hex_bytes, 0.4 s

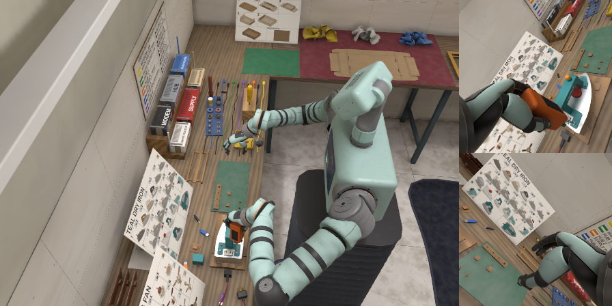R 10 1218 1117, 0 100 0, -100 0 9, 52, tips 13 7 105, 20 72 105, 5 72 106. L 10 1233 763, 1 100 -1, 88 -1 -47, 36, tips 13 -14 105, 20 -63 105, 5 -63 105. Base. Camera 1487, -1 74 67, 100 1 0

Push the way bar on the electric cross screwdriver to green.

7FE7FB7FE8008008005B58008008008008008008008008007FD804861800800800BBD800800800800800800800800800800800800
